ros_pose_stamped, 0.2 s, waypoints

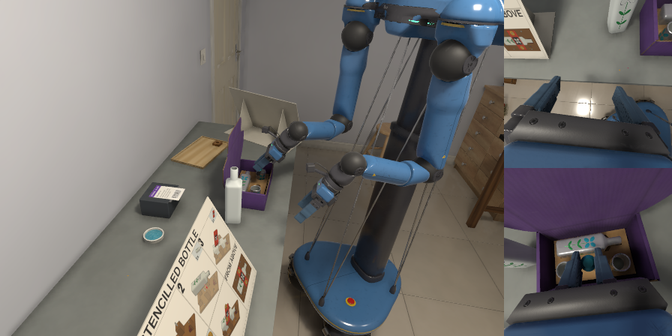R 478 -165 128, 56 -32 -77, -50 -86 0, 25. L 455 168 141, 56 -19 -81, -57 -80 -20, 94. Base. Camera 916 859 773, -32 -80 -51, -94 35 5
right_pose: {position: {x: 0.4779, y: -0.1653, z: 0.1280}, orientation: {x: 0.907, y: -0.245, z: 0.331, w: 0.088}}
right_gripper: {position: 0.0252}
left_pose: {position: {x: 0.4548, y: 0.1683, z: 0.1411}, orientation: {x: -0.896, y: 0.317, z: -0.310, w: 0.004}}
left_gripper: {position: 0.0940}
base: {forward: 0.0000, left: 0.0000, turn_left: 0.000}

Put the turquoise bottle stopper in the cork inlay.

right_pose: {position: {x: 0.4779, y: -0.1645, z: 0.1219}, orientation: {x: 0.907, y: -0.245, z: 0.331, w: 0.089}}
right_gripper: {position: 0.0001}
left_pose: {position: {x: 0.4552, y: 0.1686, z: 0.1408}, orientation: {x: -0.896, y: 0.317, z: -0.310, w: 0.004}}
base: {forward: 0.0001, left: 0.0001, turn_left: 0.000}
